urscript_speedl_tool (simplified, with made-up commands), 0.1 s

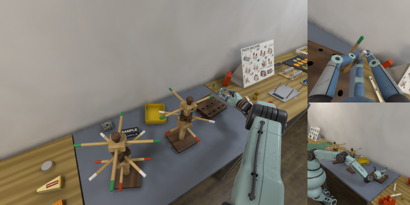R 461 612 782, -43 12 90, 90 -8 44, 18, tips 0 -9 146, 15 17 156, -15 12 156. Base. Head -29 42. Camera 730, 0 67 74, 100 0 0

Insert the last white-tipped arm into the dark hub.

speedl(in_tool([0.139, 0.004, -0.028, 0.04, -0.01, -0.05]), a=5)
rq_move(250)
set_thumb([0.000, 0.000, 0.000])
set_index([0.000, 0.000, 0.000])
set_middle([0.000, 0.000, 0.000])
set_base([0.000, 0.000, 0.00])
set_head([0.00, 0.00])
